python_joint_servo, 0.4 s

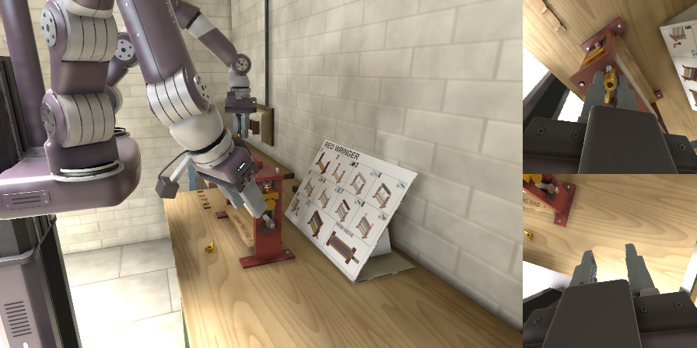R joints 58 23 1 131 -120 -39 44, 334 -391 277, 49 25 -84, 45 -89 -1, 40. L joints -4 31 -1 102 0 47 49, 476 159 290, 0 0 -100, 72 -70 0, 17. Torso joints 793. Base. Camera 184 -898 499, 31 90 -30, 95 -32 -1
right.servo_j([1.006, 0.398, 0.019, 2.278, -2.100, -0.686, 0.767])
right.gripper.move(0.040)
left.servo_j([-0.066, 0.543, -0.015, 1.786, 0.007, 0.824, 0.862])
left.gripper.move(0.017)
torso.move(0.793)
base.move(0.000, 0.000, 0.000)

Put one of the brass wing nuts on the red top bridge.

right.servo_j([1.005, 0.399, 0.018, 2.277, -2.101, -0.686, 0.768])
left.servo_j([-0.061, 0.559, -0.009, 1.779, 0.002, 0.811, 0.852])
left.gripper.move(0.008)
